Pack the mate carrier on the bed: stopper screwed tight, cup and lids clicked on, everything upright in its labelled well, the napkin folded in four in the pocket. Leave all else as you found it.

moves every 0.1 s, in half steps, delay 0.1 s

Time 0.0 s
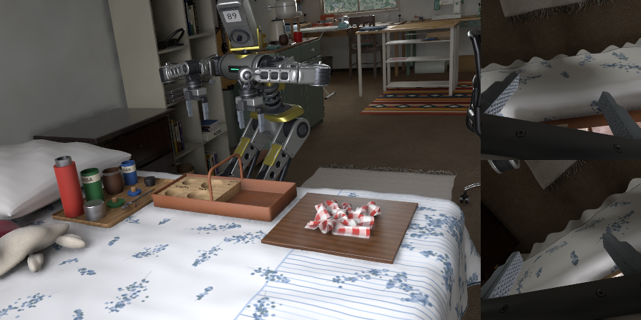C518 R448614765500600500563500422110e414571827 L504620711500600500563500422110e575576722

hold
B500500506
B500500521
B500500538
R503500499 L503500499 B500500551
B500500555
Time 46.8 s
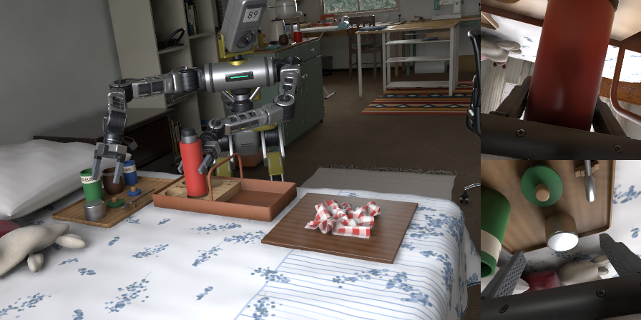C518 R371636644473588461582500443102e377572736 L449629630458541419589500454070e537600704

R501498498
hold
hold
hold
hold
R489518484
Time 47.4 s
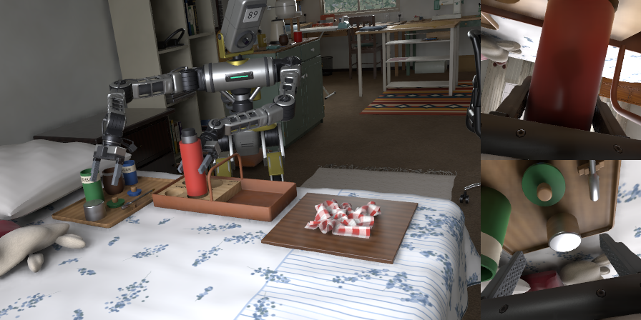C518 R371636644473588461582500443102e377573736 L449629630458541419589500454070e537600704

R478540466
R470558454
R467562450
R470558458
R479550469
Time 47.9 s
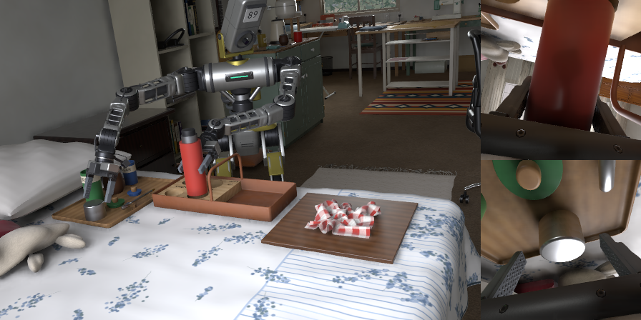C518 R364649634473588461582500443102e385579725 L449629630458541419589500454070e537600704

R484542477
R488536482
R491522490
hold
hold
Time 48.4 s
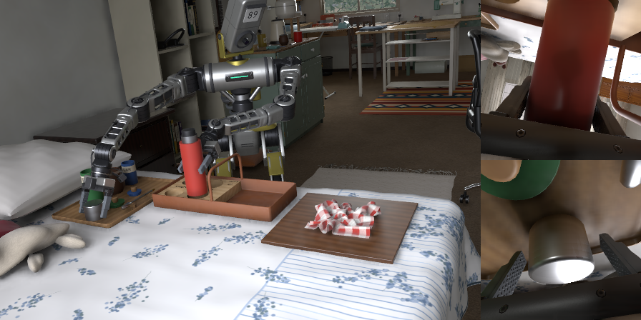C518 R360659629473588461582500443102e396589716 L449629630458541419589500454070e537600704

hold
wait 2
R500500500500500500460
R500500500500500500460
R502500501500500500460
R502500501500500500460
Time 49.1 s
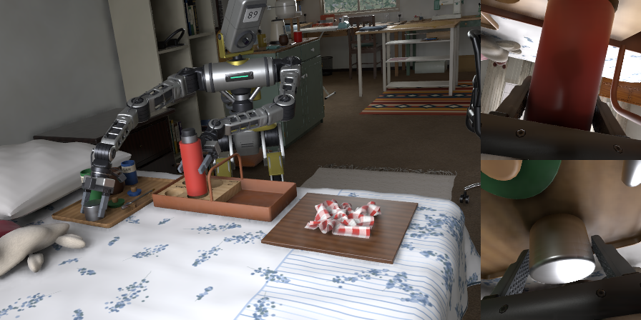C518 R360659629473588461582500443069e396589716 L449629630458541419589500454070e537600704

R500500500500500500490
R500500500500500500490
R500486500500500500490
R500462500
R500432500
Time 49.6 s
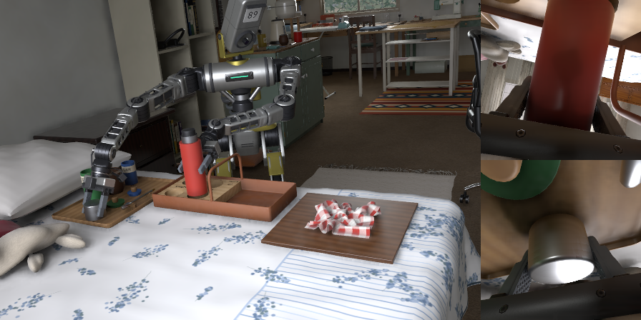C518 R361658629473588461582500443069e396588716 L449629630458541419589500454070e537600704

R504410502e469446515
R512402503500496500500e470440524
R524404504500492500500
R540412505500488500500
R552422506501486498500
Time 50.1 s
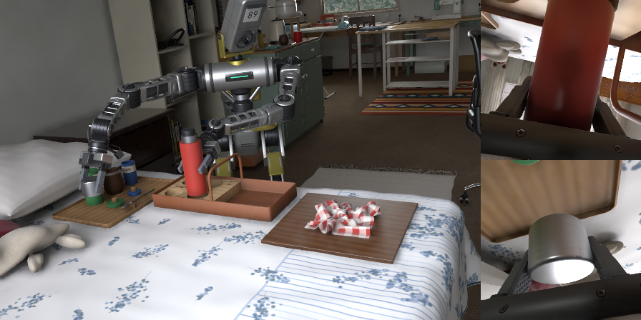C518 R364634629474588460584500445069e388575722 L449629630458541419589500454070e537600704

R561432505501482498500
R569442507500480500500
R575448509500478500500
R579450509500476500500e495474511
R579450509500476500500
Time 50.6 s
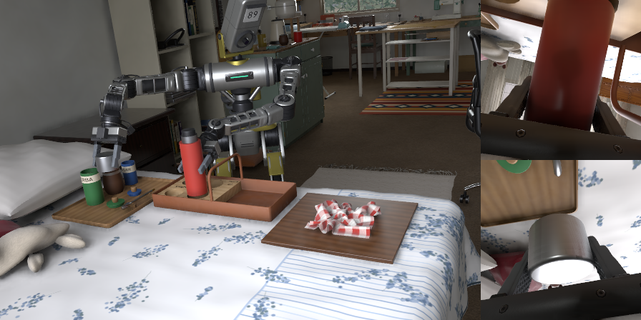C518 R381616631481588456592500461069e383567727 L449629630458541419589500454070e537600704

R579452509500478500500
R579452509501478498500
R582452508501476498500
R581452510500476500500
R578452511500476500500
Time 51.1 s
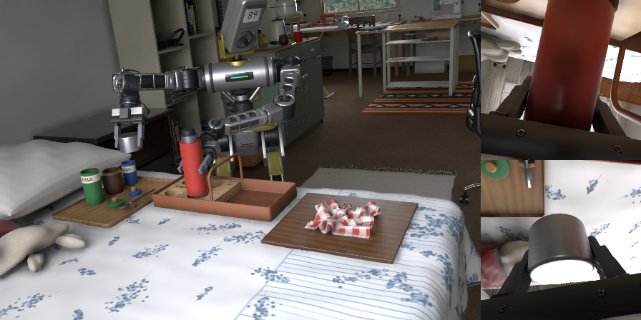C518 R403603634492588453598500483069e384562728 L449629630458541419589500454070e537600704

R579452509500476500500e516472488
R579452509500478500500
R570456509500480500500
R553468508500484500500
R533480504501490498500
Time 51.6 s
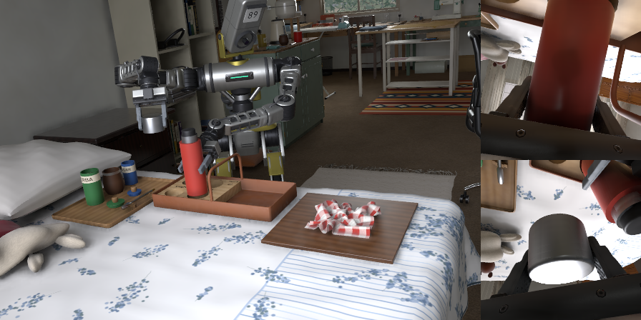C518 R426589637502588452600500506069e389555724 L449629630458541419589500454070e537600704

R514490502
R504498502500498500500
R500500500
hold
R512500497
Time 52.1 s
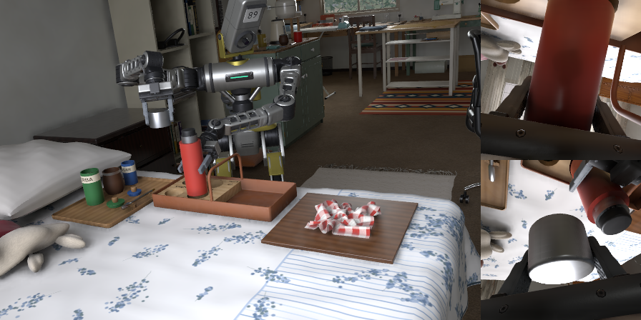C518 R429587637505588452600500509069e389555724 L449629630458541419589500454070e537600704

R535500491
R559500485
R581500479
R583506480e552486462
R571516483
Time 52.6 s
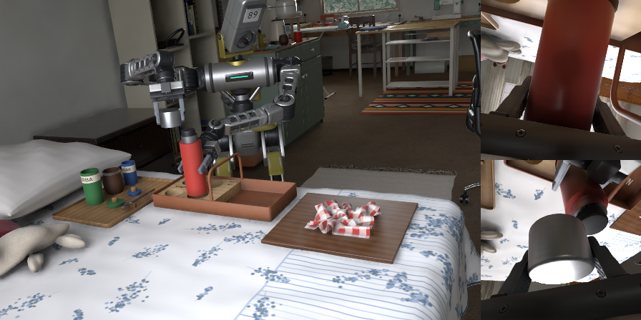C518 R441587634504588453600500509069e397553717 L449629630458541419589500454070e537600704

R546528490
R519542496
R504548500
R500546500
R500540500
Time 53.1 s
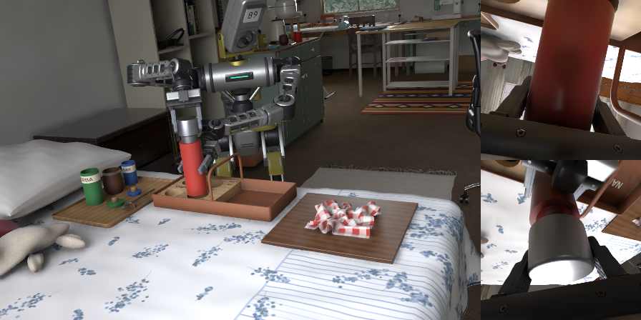C518 R452596632504588452600500509069e403555712 L448629630458541419589500454070e537600704

R499532502
R500526500
R500532500
R499538502
R498544504e499510497
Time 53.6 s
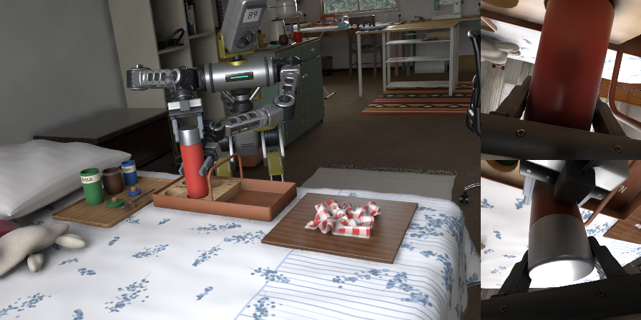C518 R452603631505587452600499509069e402559712 L449631629458542419589500454070e537601705

R498546504
hold
R498542504
hold
hold
R498522504
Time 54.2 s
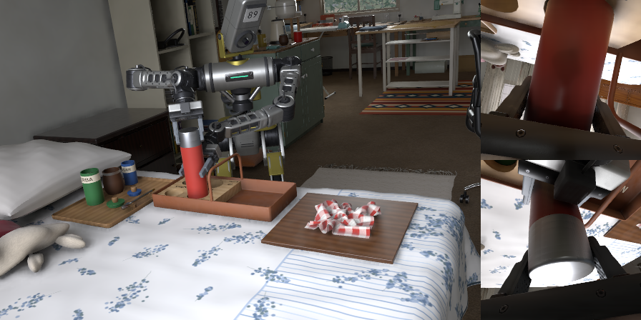C518 R452605631505587451600500509069e401559712 L449632629458542419589500454070e537601705

R498504504
R501492503
R502488501
R504492502
hold
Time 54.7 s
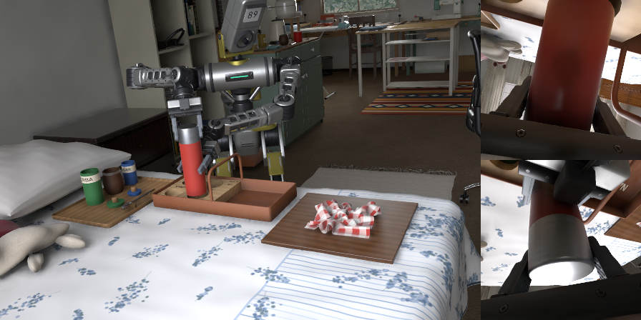C518 R452601632504587451600501509069e402557712 L448628630457541420589501454070e537600704

R504502502
hold
R504502502503500499521
hold
hold
hold
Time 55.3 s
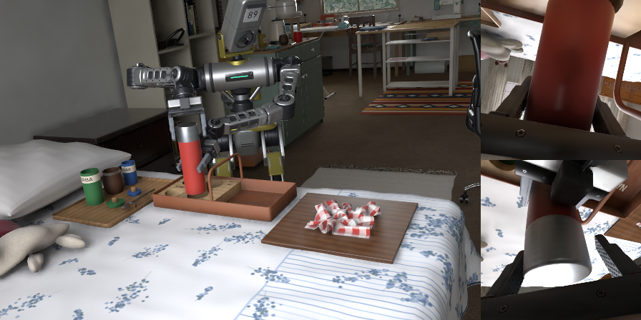C518 R452601632504588452600500509090e402557712 L448628630457540419588500453070e537599704

R499494502
R499474508
R495450515500502500500
R477442523503516497500
R450450528509532495500e487468520 L502498501
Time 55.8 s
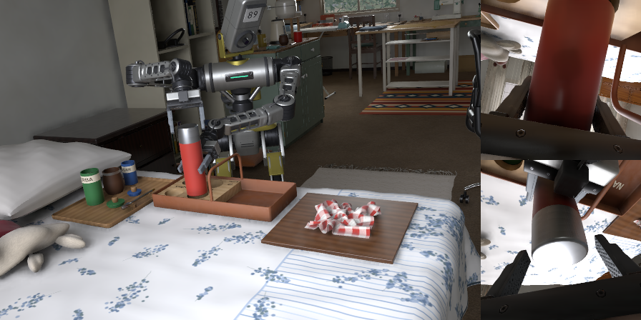C518 R451594634503588452600500506090e402555713 L448629630458541419589500454070e537600704

R431476528513546495500
R418504527515554496500
R414520525516558494500
R415522523516558494500
R415528523516558494500
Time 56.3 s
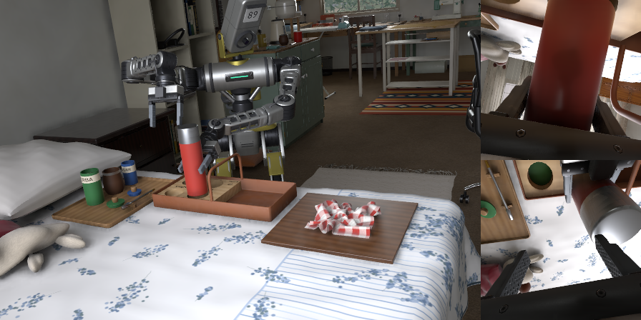C518 R431591641489593466591496460091e397552718 L449629630458541419589499453071e537600704

R417538524514558493500e481510513
R422542522511558490500
R423548520509558489500
R424558519507558490500
R426564518505558489500
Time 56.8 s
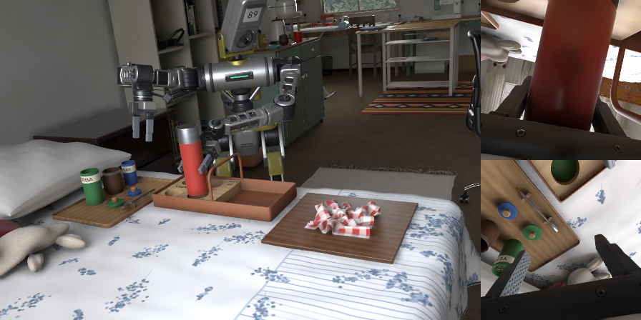C518 R406605647484598487550497414090e390558722 L449629630458541419589500454070e537600704

R429570517504558486500
R432574516504556486500
R433574514503556488500e488530508
R433574514501556487500e489524510
R433574514501556487500
